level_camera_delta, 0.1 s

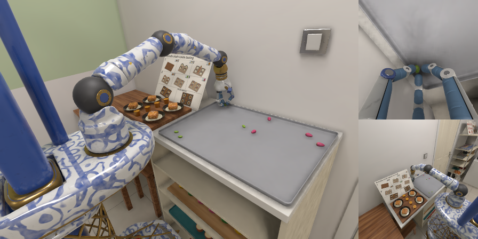R 205 438 996, 11 99 10, -94 7 33, 15, tips 0 -15 146, 14 8 146, -13 8 146. Base. Camera 460, -5 46 89, 99 11 0

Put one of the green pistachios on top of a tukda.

R500500500500500500496t500499500i496498500m503497500 B500500500
